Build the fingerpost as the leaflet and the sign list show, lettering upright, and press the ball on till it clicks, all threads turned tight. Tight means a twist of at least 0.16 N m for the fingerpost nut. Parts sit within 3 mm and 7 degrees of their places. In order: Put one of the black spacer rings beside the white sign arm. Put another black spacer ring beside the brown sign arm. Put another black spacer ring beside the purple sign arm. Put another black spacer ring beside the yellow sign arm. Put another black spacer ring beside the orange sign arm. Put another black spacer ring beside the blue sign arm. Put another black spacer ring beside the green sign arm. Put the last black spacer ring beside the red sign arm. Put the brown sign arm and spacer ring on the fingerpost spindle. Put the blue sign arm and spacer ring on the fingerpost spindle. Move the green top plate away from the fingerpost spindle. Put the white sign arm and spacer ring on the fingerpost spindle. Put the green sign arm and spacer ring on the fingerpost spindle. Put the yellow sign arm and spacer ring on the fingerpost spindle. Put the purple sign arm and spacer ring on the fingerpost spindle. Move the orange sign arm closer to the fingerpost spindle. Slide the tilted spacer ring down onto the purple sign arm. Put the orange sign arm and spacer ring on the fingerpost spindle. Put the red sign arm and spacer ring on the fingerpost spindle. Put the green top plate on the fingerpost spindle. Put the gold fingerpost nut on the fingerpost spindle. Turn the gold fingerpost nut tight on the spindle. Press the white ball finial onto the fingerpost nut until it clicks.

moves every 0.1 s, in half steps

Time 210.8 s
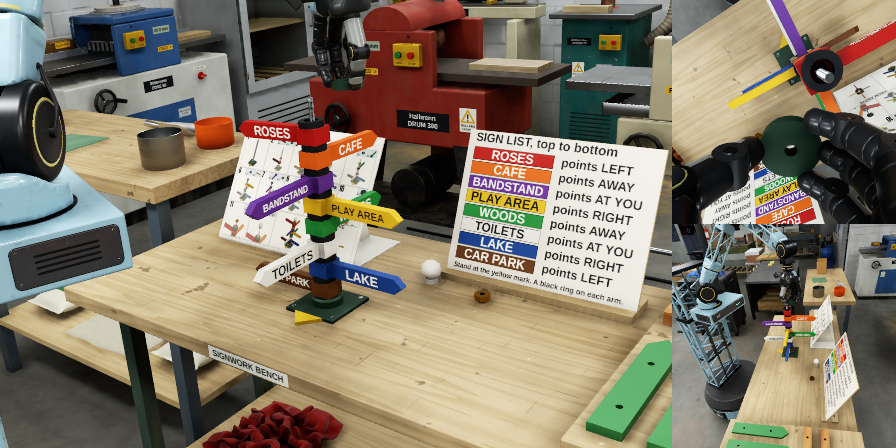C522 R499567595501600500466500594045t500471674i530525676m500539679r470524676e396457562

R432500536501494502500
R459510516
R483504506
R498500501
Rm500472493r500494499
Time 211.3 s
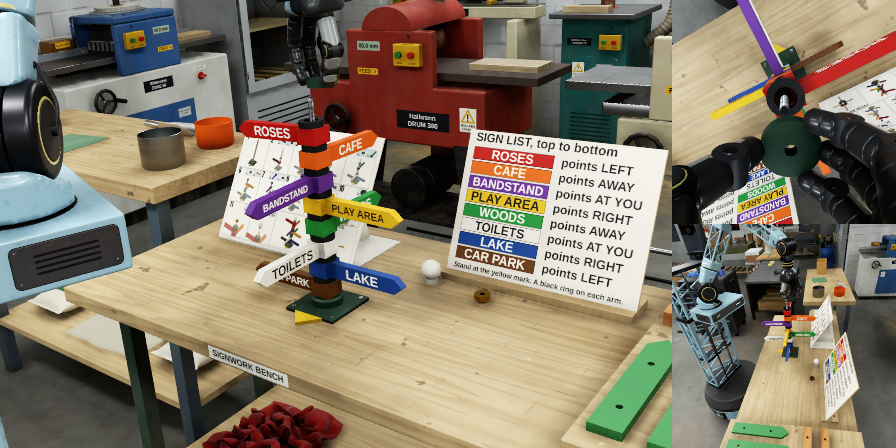C522 R489568600500600500463500593045t500471674i530525676m500539679r470524676e390455560

R499500498
R488502492
R476506481503500501500
R471510479504500500500
R478514483
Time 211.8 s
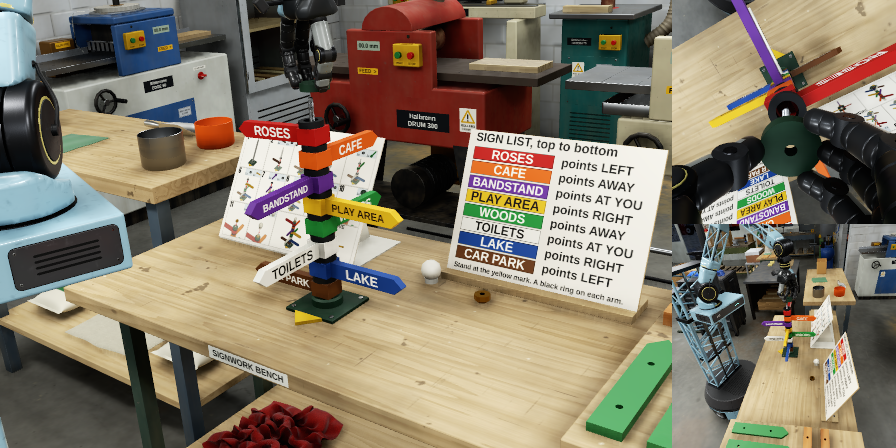C522 R485569597500600502463498593045t500471674i530525676m500539679r470524676e389452555

R488510492
R495504498
hold
hold
hold
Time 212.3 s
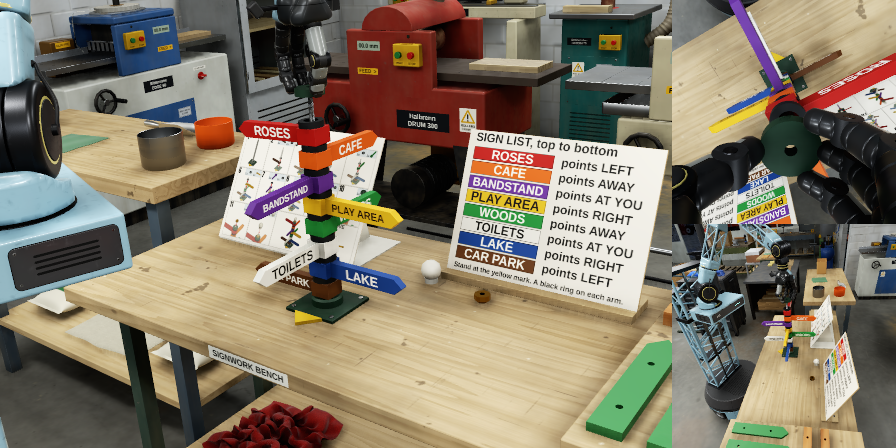C522 R483571596500600502463498593045t500471674i530525676m500539679r470524676e388451554

R500504500
R500508500
R502510499e499506509
R500510500e499506509
R500510500e500504506
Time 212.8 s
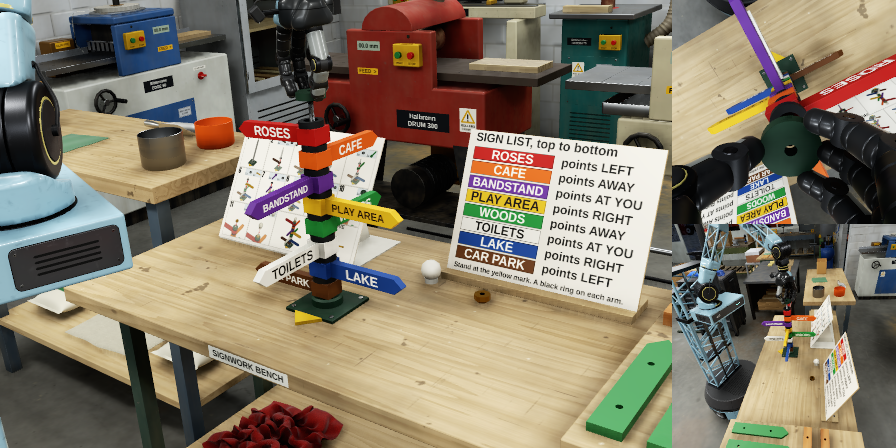C522 R484573596500600502463498593045t500471674i530525676m500539679r470524676e388452555

R500510500e502502506
R499508498e501500504
hold
hold
hold
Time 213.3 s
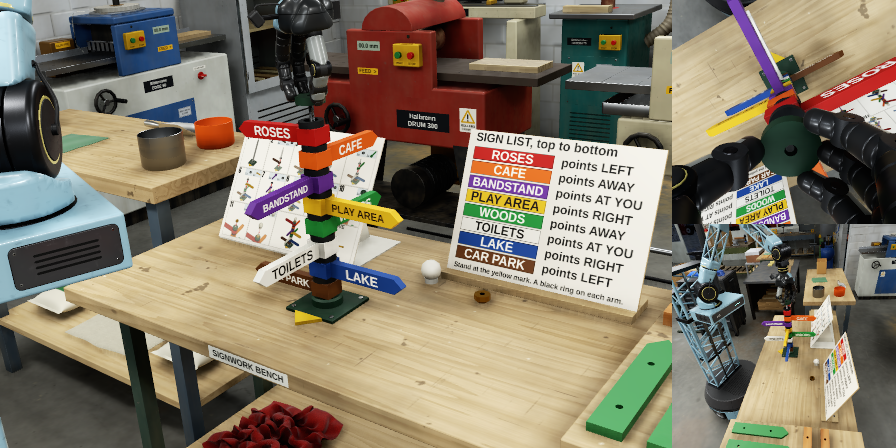C522 R483574596499600502463498593045t500471674i530525676m500539679r470524676e388453556

R502520499t500514495i500496499m500483496r500496499
R500540500t500502500i500499500m500497500r500499500
R502544499t500499500i500501500m500501500r500501500
R500532500e504512518
R499516498t500500499i500501500m500501500r500501500e500508511
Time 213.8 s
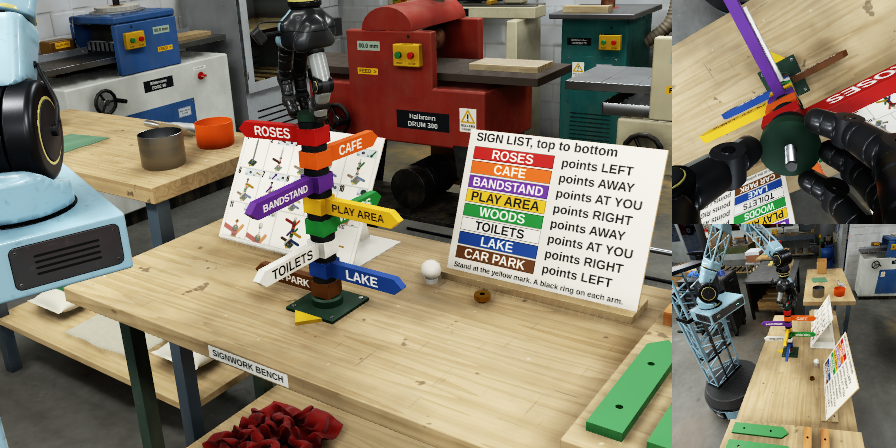C522 R484582596499600502463498593050t500469675i530526676m500541679r470525677e390455560

Rt500500499i500501500r500501500
Rt500497500i500505500m500504500r500505500
R503496501t500490501i500514501m500508500r500514501
R509476512500498500500t500485501i500518501m500510499r500519501
R521458522500496500500t500488501i500513501m500506499r500514501
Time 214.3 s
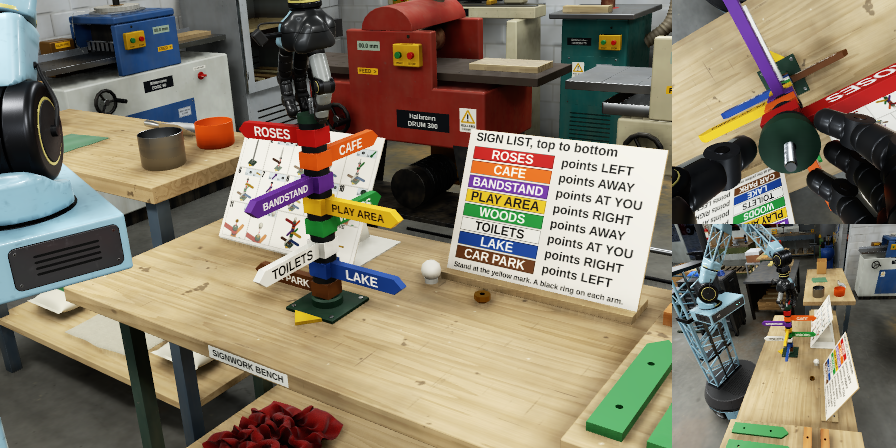C522 R484581597500600502463498593063t500461675i530537677m500548679r470536678e390455560

R551476538500492500500m500502500e529522532
R579512551500486500500i500502501m500498500r500502500e556548564
R597546542500482500500m500497500e579558568
R603560517500480500500m500497499e589558554
R601566490502478499500m500497500e594554539
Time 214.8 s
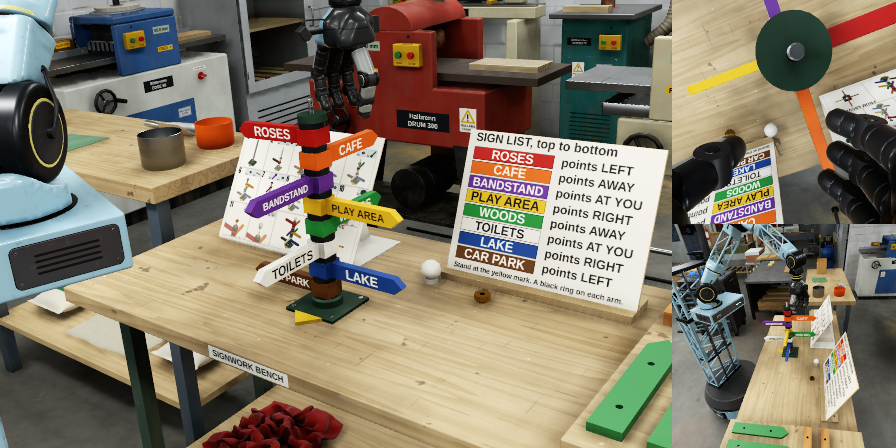C522 R504585606499600501451499587070t500455675i530544678m500548678r470544678e405466573

R598576476502474499500m500497500e593550527
R591584470501472497500m500497500e593550518
R587590465501472497500m500497500e591552515
R580596468501474497500e590556511
R575602472499474498500e589560509
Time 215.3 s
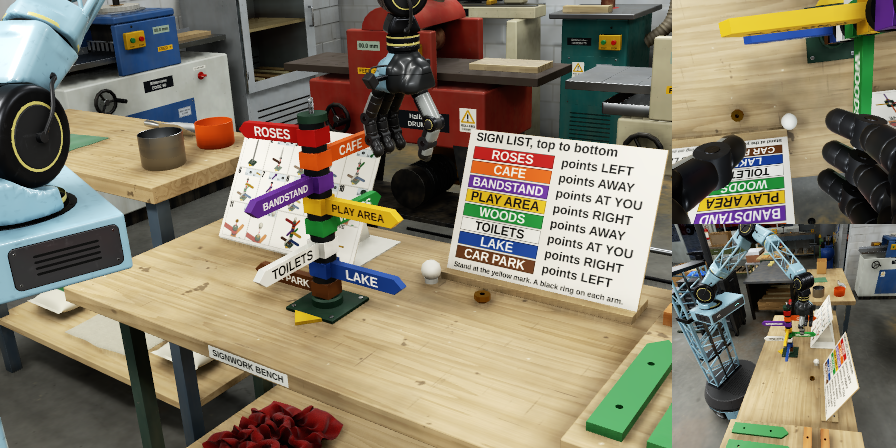C522 R528607599499600501432499573067t500454675i530544678m500544678r470544678e430481579

R569606474499472498500e586564506
R566608477501472497500e583566505
R563612480501472497500e580572502
R560612484501474497500e577576501
R558614484501476497500e574580498
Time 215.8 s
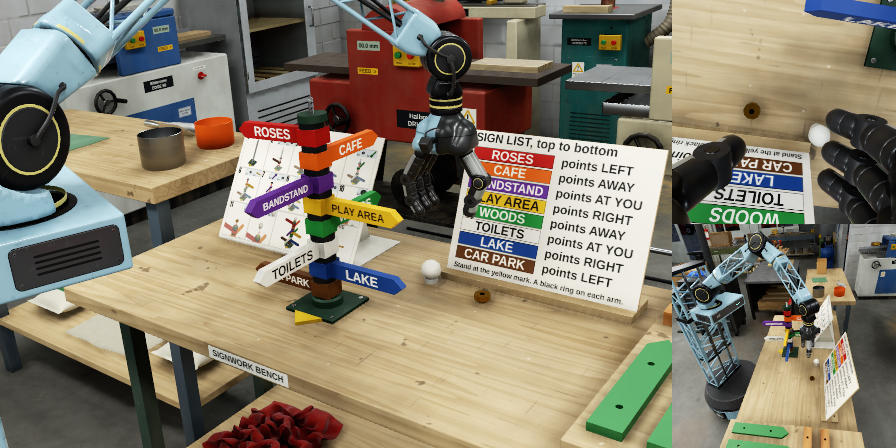C522 R545635594499600500416499554066t500454675i530544678m500544678r470544678e452500581

R555616486501478497500e571582495
R551618487501480497500e567586492
R547616489501482497500e561588492
R535600491501488497500e548578492
R522580496e533562496
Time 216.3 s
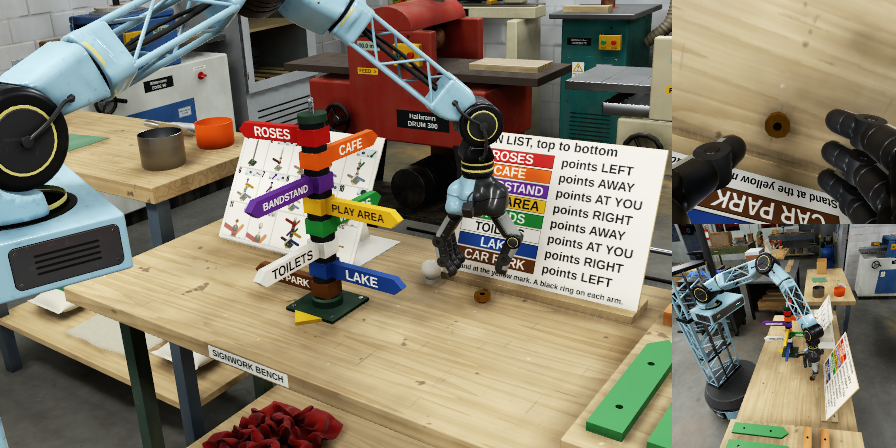C522 R558664591499600499408499540066t500454675i530544678m500544678r470544678e469523579

R512546498
R504518499
hold
hold
R498520501t500501500i500499500m500499500r500499500
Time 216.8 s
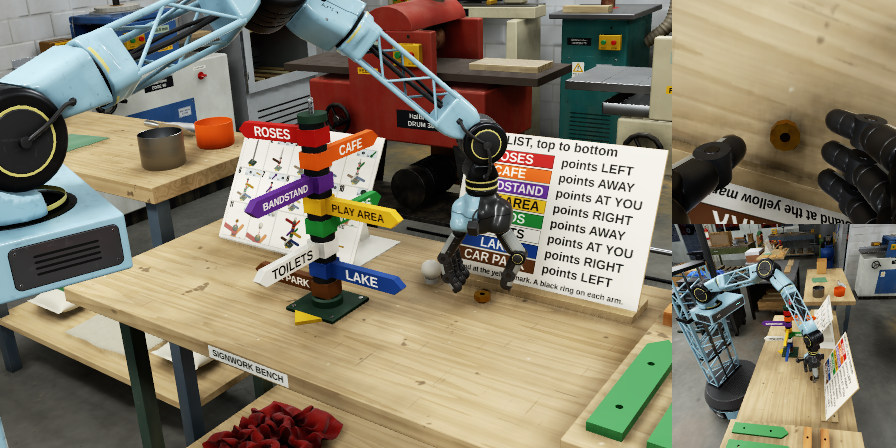C522 R559670591500600500408500540066t500454675i530544678m500544678r470544678e471528579

R498540501t500504500i500495500m500496500r500496500
R500542500t500508500i500492500m500492500r500492500
R502526499t500511500i500489500m500489500r500489500
R499512498t500504500i500498500m500498500r500498500
Rt500512498i500493499m500494499r500494499
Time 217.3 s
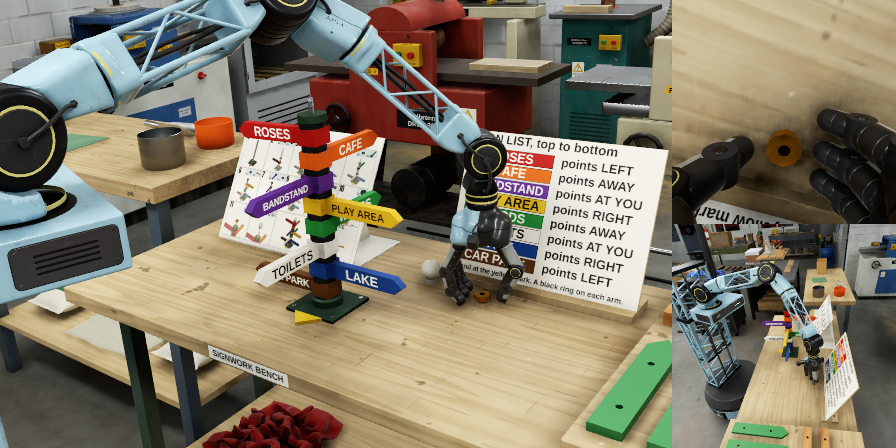C522 R559677591500600500408500540050t500463676i530536678m500535678r470535678e473533579

Rt500522494i500487497m500488498r500489498
Rt500525492i500485497m500486497r500486497
Rt500518495i500488498r500489498
R500500500t500514495i500490498m500489498r500489498
Rt500514495i500492498m500486497r500492498
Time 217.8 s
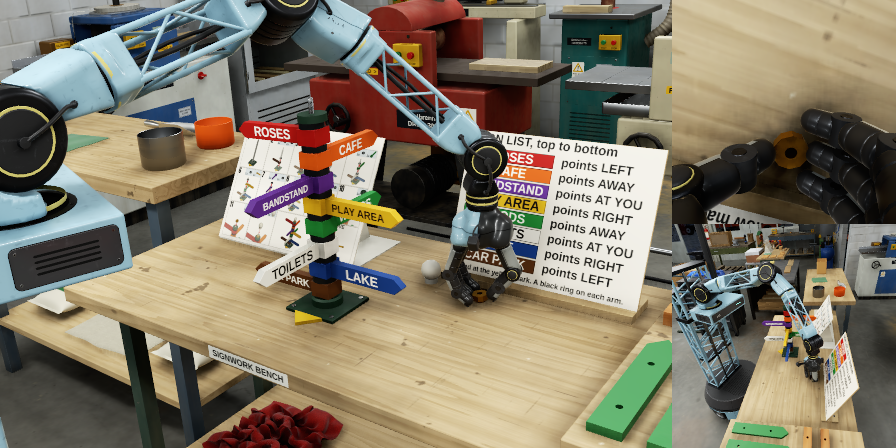C522 R560678591500600500408500540025t500481671i530521675m500529677r470522675e473533579

R498498501t500515495i500491498m500482496r500491498
R498500501i500493499m500480495r500493499
Rt500514496i500495500m500478495
Rt500514495i500496500m500476494r500496500
Ri500497500
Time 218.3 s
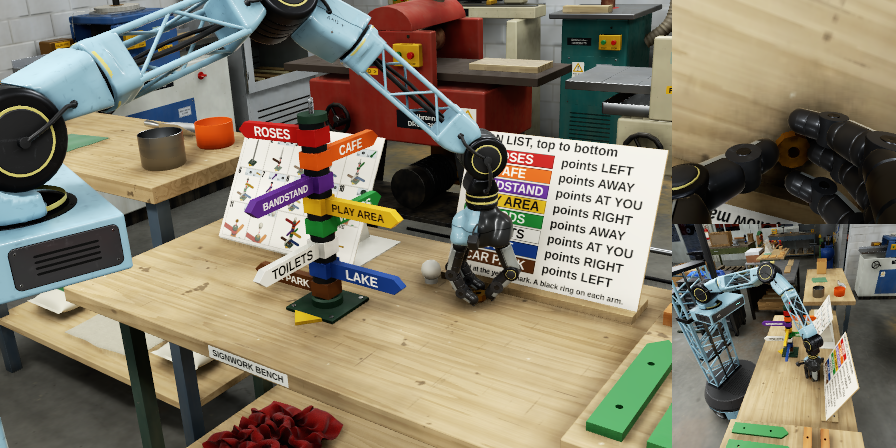C522 R559677591500600500408500540023t500484672i530511674m500530678r470512673e473532579

R498498501t500514495m500478494
R490474502t500512496i500500501m500479495r500500501e486478508
R477442502500498500500t500510497i500501501m500480495r500501501e471448509
R459406505500494500500t500507498i500502501e456414508
R444390504500490500500t500505499i500503501m500481495r500502501e442394505
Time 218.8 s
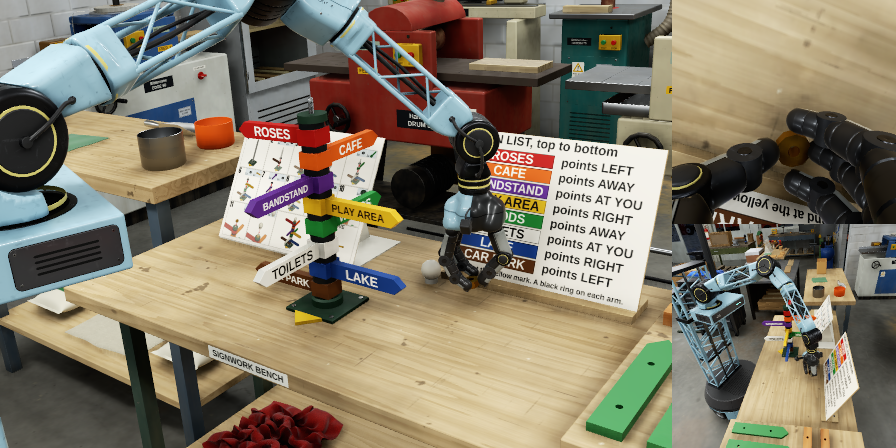C522 R555666592500600500407500538024t500484673i530511674m500531679r470511674e468522580

R433384508500488500500t500503500i500504502m500483496r500504502e432388502
R426384509498486501500t500502500i500504502m500484496r500505502e428392497
R427384511499486503500t500502500i500504502m500486497e424396492
R429382510499484503500t500502499i500503501m500488497r500504501e424402486
R433382510499484503500t500502499i500503501m500490497r500503501e422408480
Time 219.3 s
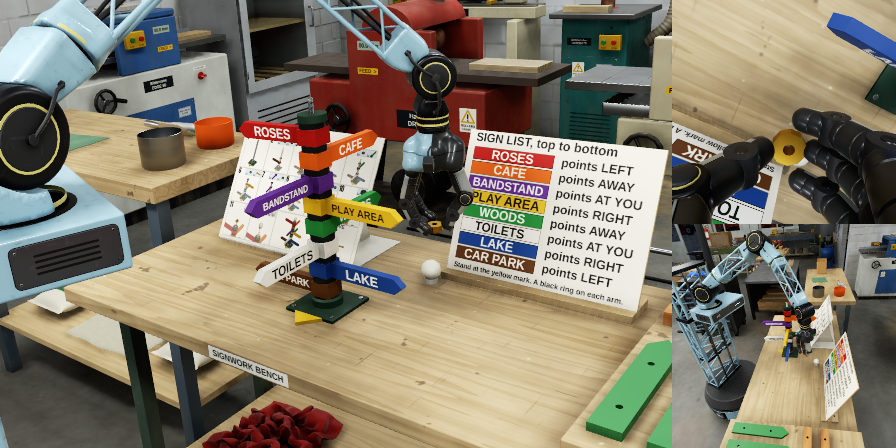C522 R536636594501600501403501526025t500479676i530516677m500527679r470516676e449493578

R437380513499484503500t500501499i500503500r500503501e422414476
R441378514497484503500m500492498e425418471
R444376515497482503500t500503499e427422466
R445376514498482501500t500507498i500499500m500492498r500499500e428426461
R448374515498482501500t500509497i500498500e430432456
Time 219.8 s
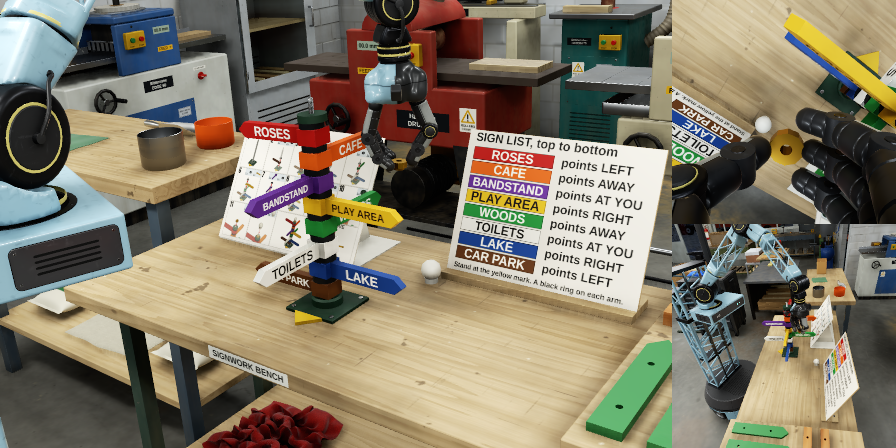C522 R521604597501600501401501510026t500477676i530518677m500525679r470519677e429471569

R446376516499484503500t500510497m500491498r500498500e433438453
R444376517499484503500t500509497e434442450
R435382516499484503500t500507498m500490497e435444446
R425390516498486501500t500505498e433446442
R407414514498486501500t500504498i500501500m500490497r500501500e432450438
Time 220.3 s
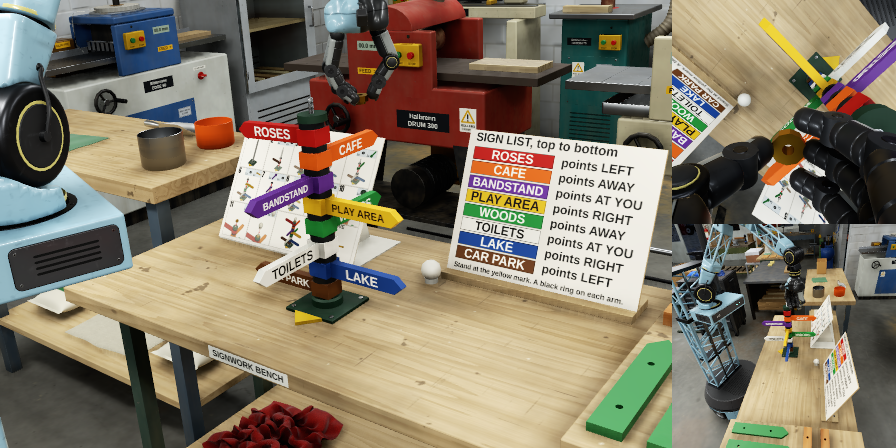C522 R504574601501600501400501496025t500479675i530516677m500527679r470517677e410454554

R393444511498488501500t500503499m500491497r500502500e433456436
R400480506499492503500t500503499e448468447
R422504502499494503500t500504499m500492498e466480466
R458510501t500506498m500492498
Rr500499500
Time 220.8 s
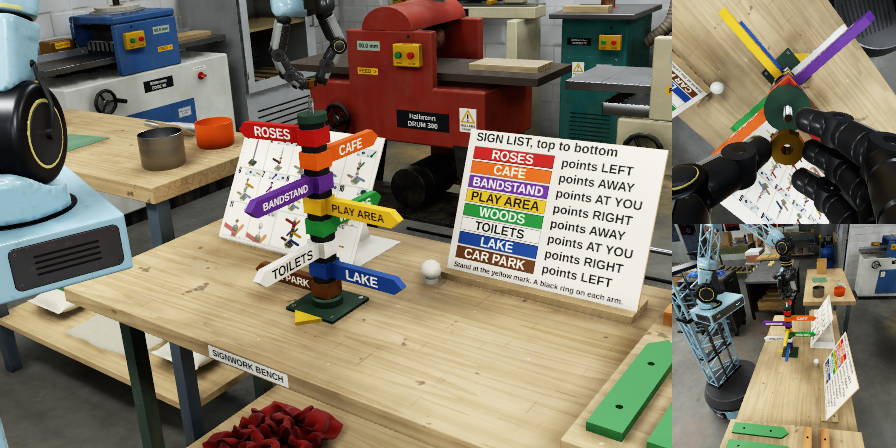C522 R482568602501600500401501488026t500477676i530517677m500526679r470519677e398447542

Rt500507498m500491498
R500500500
hold
hold
Rt500504498
R500498500m500491497r500501500
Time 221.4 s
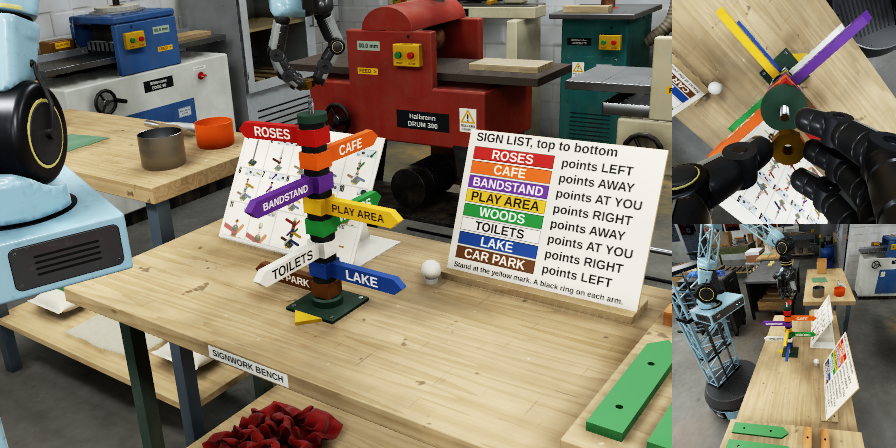C522 R482568602500600500401500488025t500478675i530517677m500527679r470518677e398447542

hold
hold
Rt500506498r500499500
Rt500508498i500499500m500491498
R502502493r500498500
R504506481
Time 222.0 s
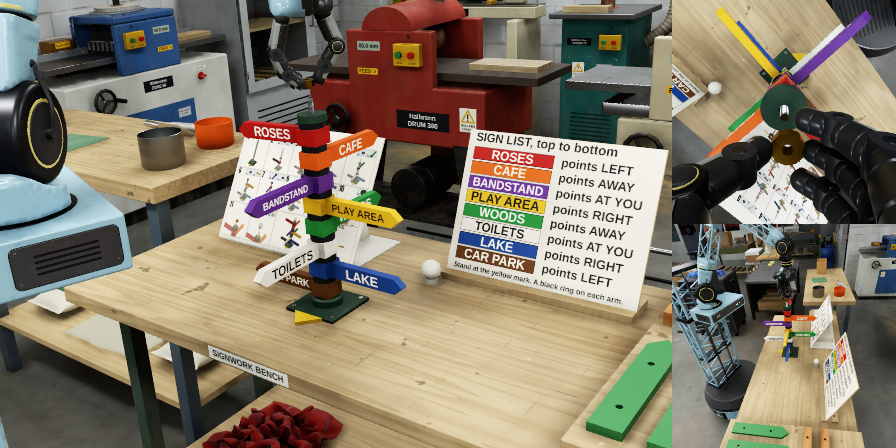C522 R482568602500600500401500488025t500478675i530517677m500527679r470518677e398447542

R506510476502500499500m500490497
R505512479t500505498r500501500
R501510487t500504498i500501500m500491497
Rt500503499r500502500
Rt500502499i500502501m500492498
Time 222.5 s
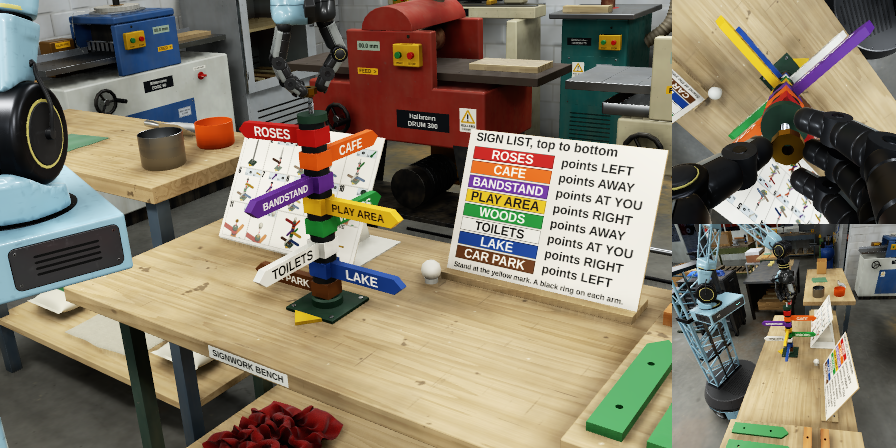C522 R483571598500600501401500488025t500478675i530517677m500526679r470518677e399446540

Rt500504499
Rt500506498i500500501m500492498
R502502499t500507498i500499500r500499500
R502506499
R500510500t500506498
R500510500t500505498
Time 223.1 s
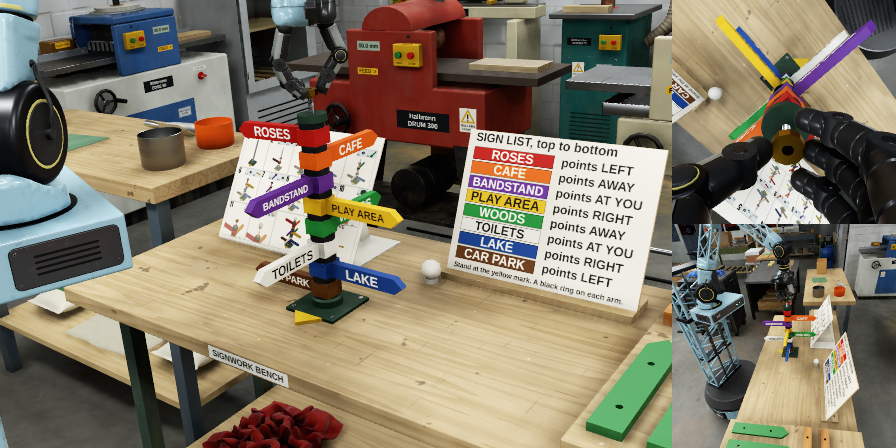C522 R483571598500600501401500488025t500478675i530517678m500527679r470518677e399446541

R499512498t500504499r500501501
R499512498r500501500
R500510500t500504499i500501500
R500510500t500504499
R500510500t500503499m500493498
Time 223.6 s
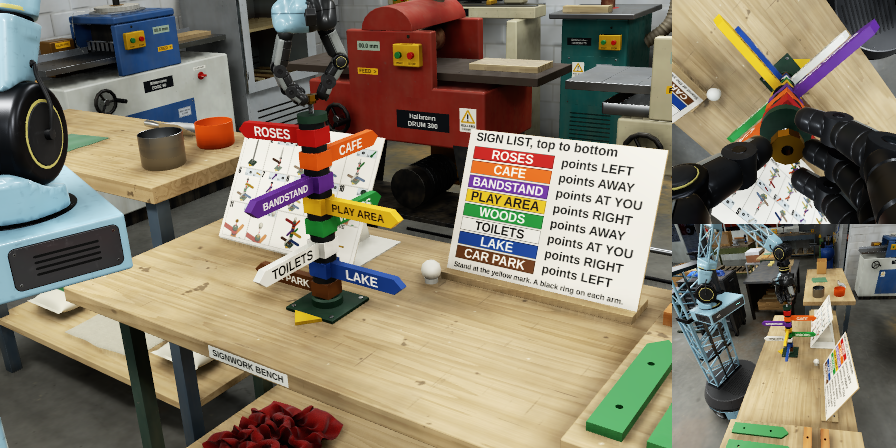C522 R483574598500600501401500488025t500478676i530518678m500526679r470519677e400447542

R500510500
R497510499t500504499
R498510501t500505498
R500510500
R500510500
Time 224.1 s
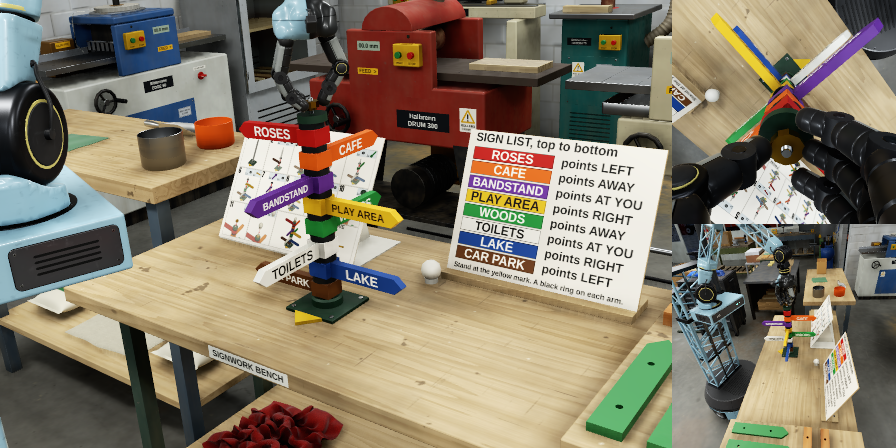C522 R483577597500600501401500489026t500477676i530518678m500526679r470519677e401447543

R498508501
R500500500t500507498i500499499m500492498r500499500
R500498500i500498499
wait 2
Rt500508497
hold
R498500501
R498500501500516500500t500507498
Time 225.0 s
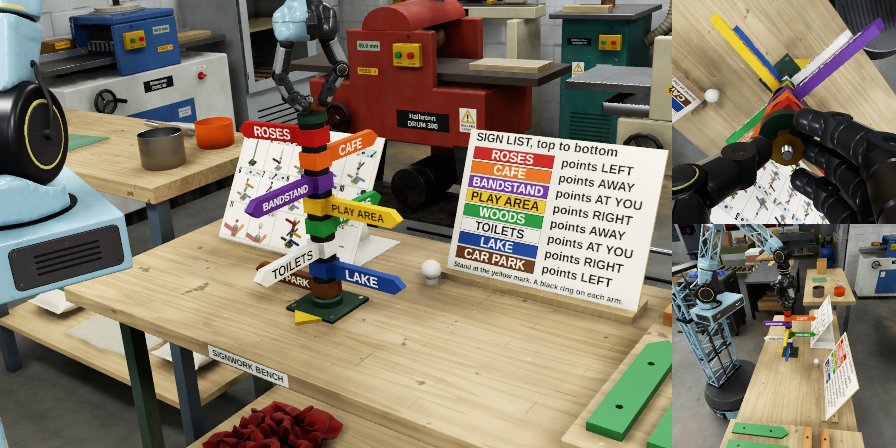C522 R483578597500600501401500490025t500478675i530517677m500526679r470518677e401448543

R499500503498540501500
R498500501498564501500
R500500500500584500500e479508525
R499500498500594500500
R499500498500596500500t500507498i500501500m500493498
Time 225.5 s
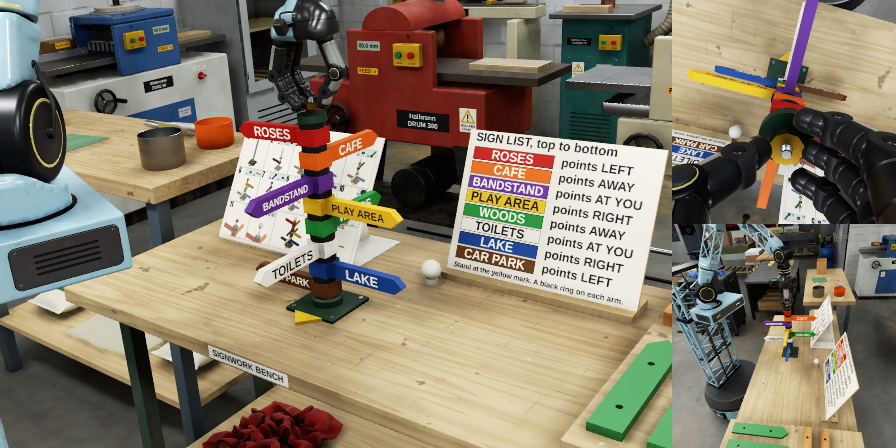C522 R483578597500600500416500554025t500477676i530517677m500526679r470518677e397449548

R499500498500596500500e475512529
R497500499500596500500
R497500499499596498500e468516535
R497500497500598500500t500507497
R496498500500600500500e467522542
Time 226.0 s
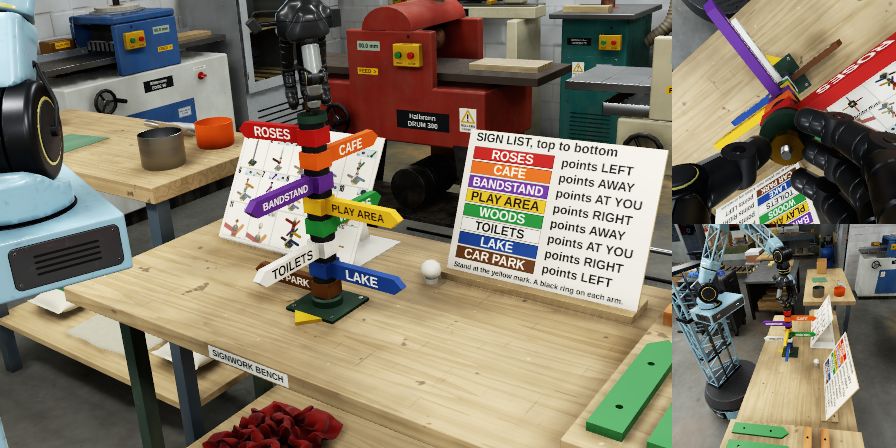C522 R483578596500600500490500599025t500477676i530517677m500526679r470518677e390453556

R497500499500600500500
R496498500500600500500t500507497e461530549
R496498500500600500500t500508497i500499500
R496498501500600500500t500509497m500491498r500499500e460538553
R496498501500598500500t500509497i500498500
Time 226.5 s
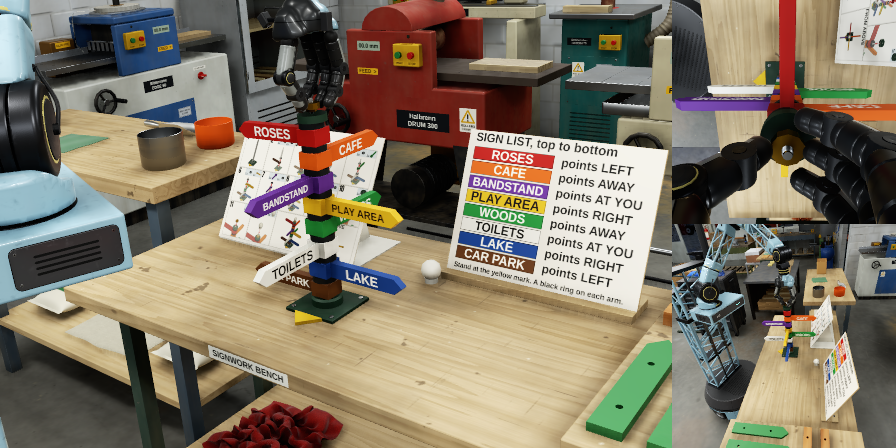C522 R482578596500600500573500568025t500478675i530517677m500527679r470517677e381461569

R496500501500598500500e464546557
R497500503500600500500t500508498
R497500503500600500500t500506498i500501500e466554558
R499500503502598499500t500505498m500491497r500501500
R499500503502596499500t500503499m500491498e473558553
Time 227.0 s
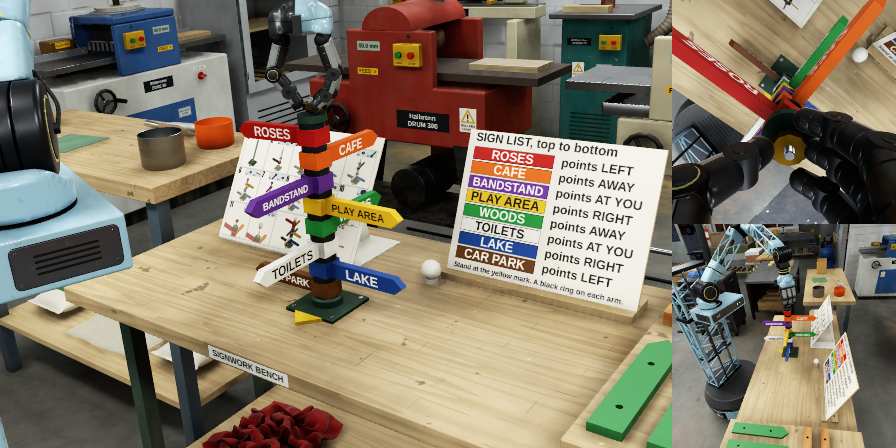C522 R482578597500600500599500484026t500479675i530517677m500528680r470517677e372474583

R498500501500596500500t500502500i500502501m500492498r500502501
R497500503500596500500
R499500503500594500500t500502499e485560546
R498500501500592500500t500501499r500501500
R499500503501592502500i500501500r500501500e492560541
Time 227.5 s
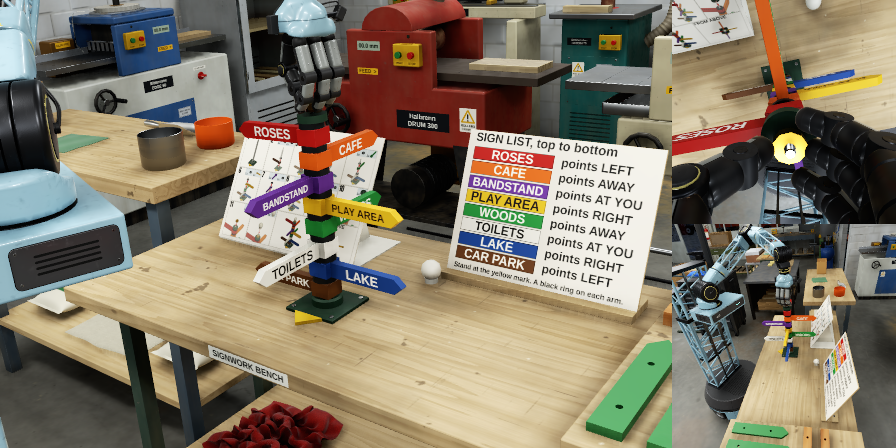C522 R482578598501600500552500415026t500479675i530518678m500529680r470519678e367490596

R499500503503592501500t500499500
R501500502500590500500t500501500
R501500502500590500500t500502500m500491498e499556532
R501502502500590500500t500504499i500499499m500490497r500499499
R501502502500590500500e502554529
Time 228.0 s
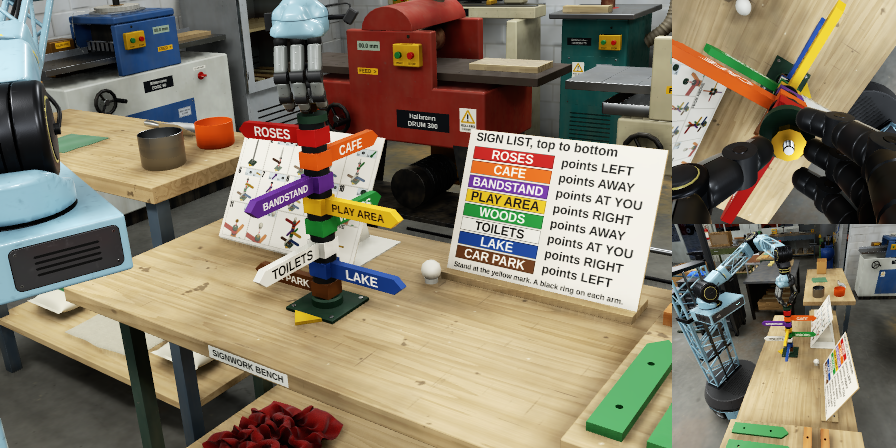C522 R482578598500600500471500404025t500479675i530518677m500527680r470519677e366504604

R501502502503590501500t500503499i500499500
R503502501502588499500m500492498e507550525
R506500498500588500500t500504498
R507500495500588500500t500503499e512548521
R504502494500586500500m500495499e513546518
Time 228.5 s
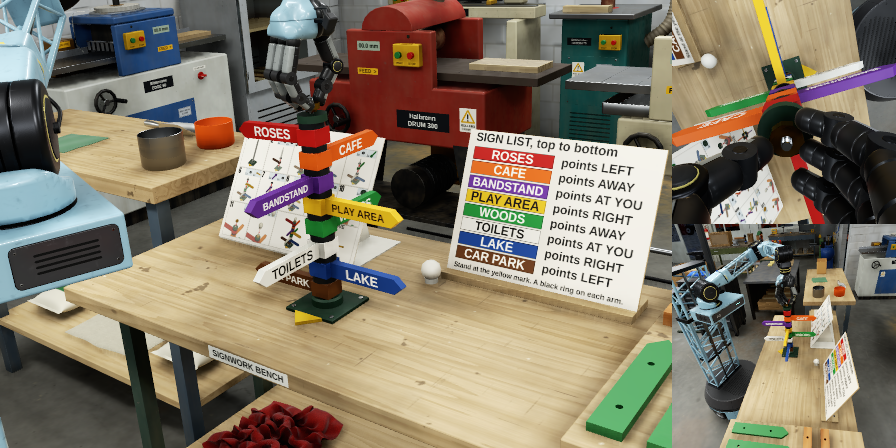C522 R482578599500600500411500455022t500478675i530518678m500523679r470518677e367517611

R504502494500586500500m500496499
R502502493501580502500e512538515
R501500491501550502500
R499502492t500505498
R499502492500502500500t500506498
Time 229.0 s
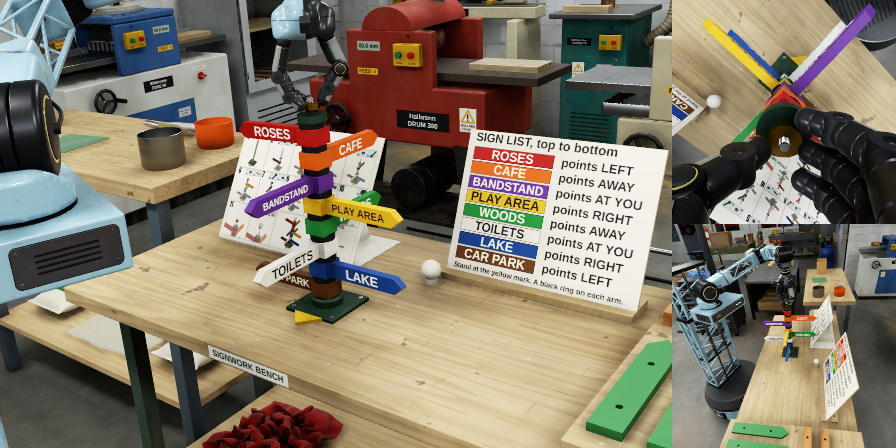C522 R483578599500600500400500499023t500477676i530518678m500522679r470518677e370525614

hold
Rt500505499m500498500
R496502491500498504500t500501500m500499500
R494504489499492509500t500499500m500501500
R495504491498472507500i500501500r500501500
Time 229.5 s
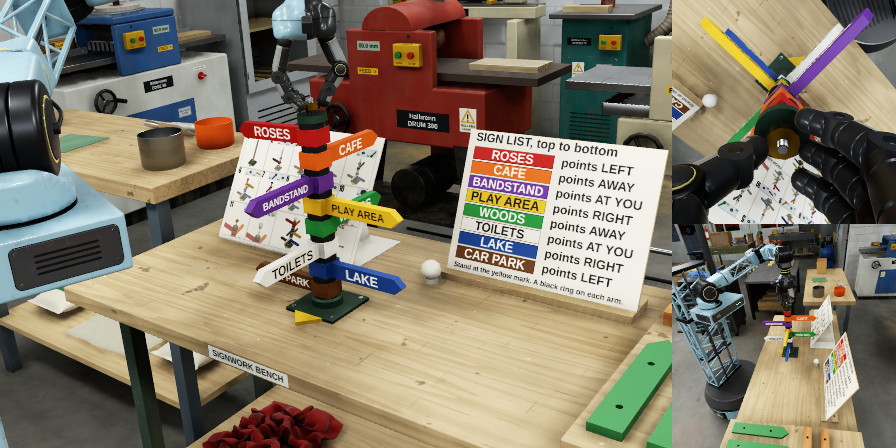C522 R483578598497600500400497495027t500474676i530518678m500523679r470518677e371524613

R497504493499448503500t500500499i500502500m500501500r500502500e498472490
R497500497499428503500m500501500e493468488
R499500498498414501500t500499499i500504500m500504500r500504500
R499500498500408500500t500495499i500510500m500507499r500508500e489456483
R499498496500406500500t500493500i500511501r500510501
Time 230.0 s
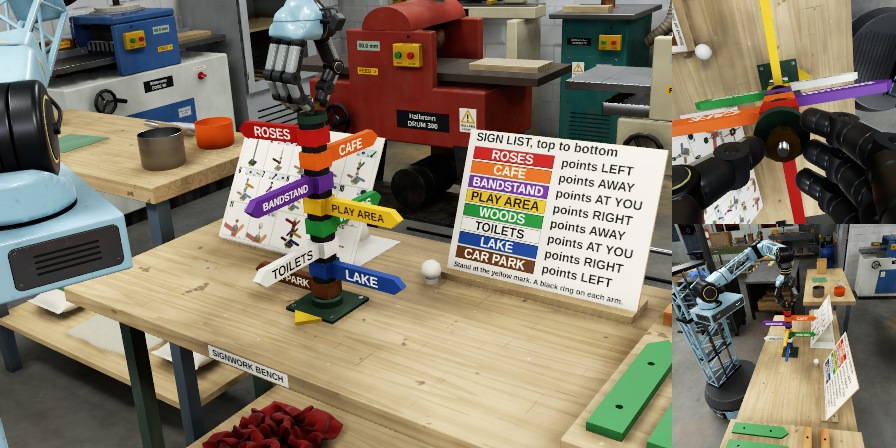C522 R482578597498600498428497431035t500470675i530524678m500528678r470524677e369515610

R499500498498406501500t500492500e490454478
R500500500498408501500t500497500r500505501
R500498500500408500500i500502500e490452474
R500496500500410500500t500501500
R501500497500410500500e493450471
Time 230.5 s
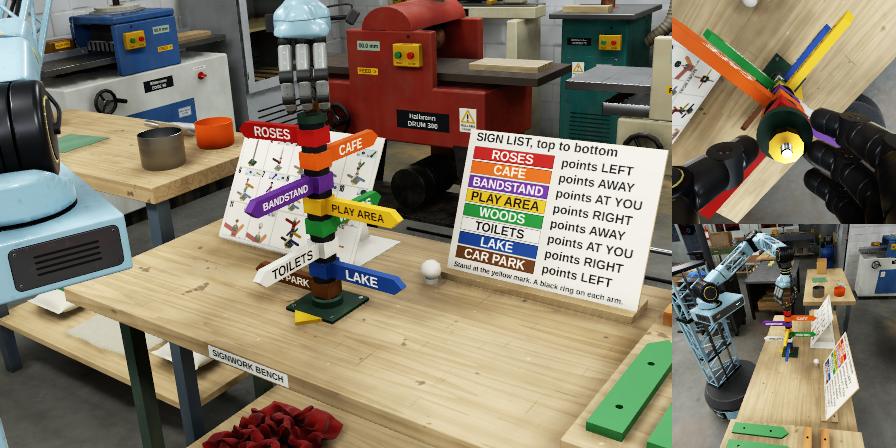C522 R482578597500600496504496400042t500466676i530531678m500531678r470530678e367502603

R500500500500410500500
R499500498500410500500e495446465
R499498498500408500500
R499498498499406498500e502442459
R500498500499406498500
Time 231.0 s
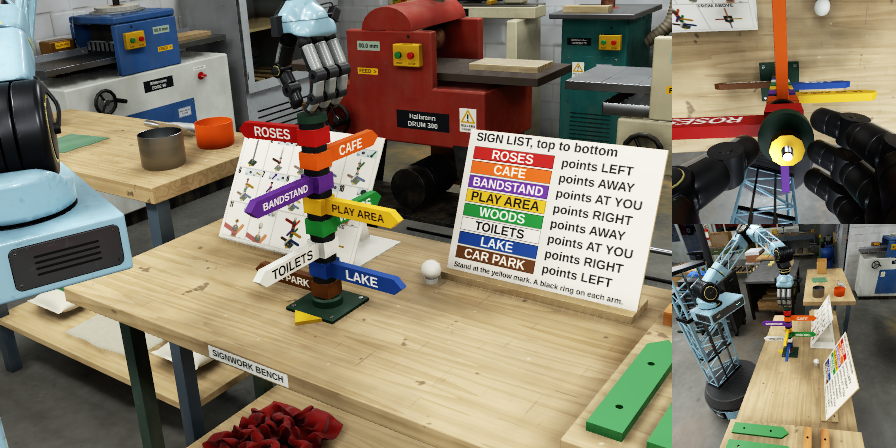C522 R482578597503600498578497437041t500466676i530531678m500531678r470531678e368486593

R500500500500406500500e510442453
R501500497500406500500
R503500497500406500500e519442448
R501498497500404500500
R500500500500402500500e527442443
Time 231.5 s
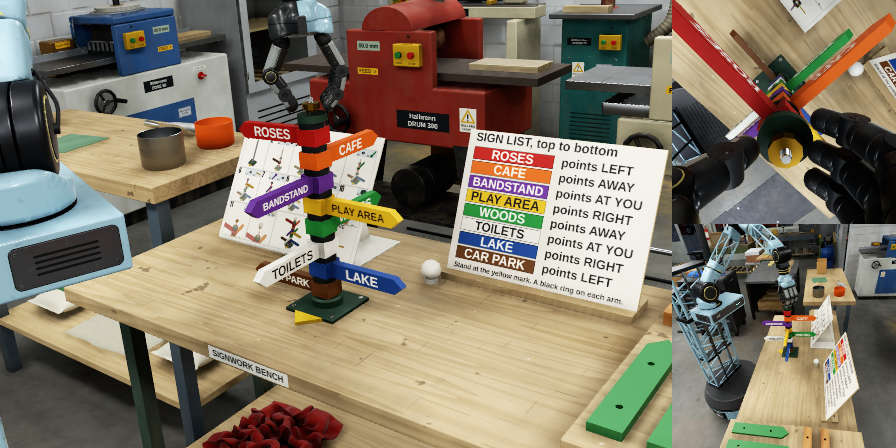C522 R482578597503600501598497520041t500466676i530531678m500531678r470531678e373470580

R500500500500402500500
R499500498500402500500e535450440
R501498497500402500500
R501498497500400500500e539460445
R502498499500400500500
